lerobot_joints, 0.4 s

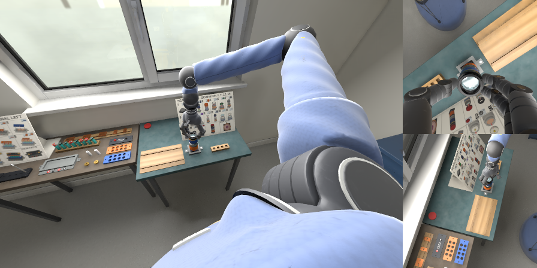R joints 106 56 -116 122 -74 1 123, 620 -335 152, 0 0 -100, 85 52 0, 48, tips 0 -37 177, 15 34 178, -15 34 178. Torso joints 661. Head -35 46. Camera 122 -53 758, 57 -39 -72, -57 -82 0
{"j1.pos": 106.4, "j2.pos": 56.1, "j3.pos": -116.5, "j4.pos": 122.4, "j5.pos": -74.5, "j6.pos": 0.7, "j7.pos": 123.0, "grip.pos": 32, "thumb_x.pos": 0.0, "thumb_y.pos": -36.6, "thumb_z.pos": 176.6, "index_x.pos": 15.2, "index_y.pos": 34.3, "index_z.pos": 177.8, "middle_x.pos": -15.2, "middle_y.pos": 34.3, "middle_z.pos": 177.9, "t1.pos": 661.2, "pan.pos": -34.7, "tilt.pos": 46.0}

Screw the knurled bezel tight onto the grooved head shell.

{"j1.pos": 106.4, "j2.pos": 56.0, "j3.pos": -116.5, "j4.pos": 122.4, "j5.pos": -74.5, "j6.pos": 0.7, "j7.pos": 123.3, "grip.pos": 38, "thumb_x.pos": 0.0, "thumb_y.pos": -41.8, "thumb_z.pos": 176.7, "index_x.pos": 15.2, "index_y.pos": 39.6, "index_z.pos": 177.8, "middle_x.pos": -15.2, "middle_y.pos": 39.4, "middle_z.pos": 177.8, "t1.pos": 661.2, "pan.pos": -34.6, "tilt.pos": 46.0}
